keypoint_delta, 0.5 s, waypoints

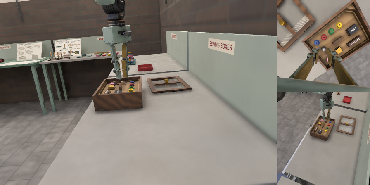R -109 217 1002, 0 100 0, -71 0 -70, 33. Base. Camera 328, -3 31 95, 100 9 0

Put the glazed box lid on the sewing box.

R500487500500501499500500499 B500500500
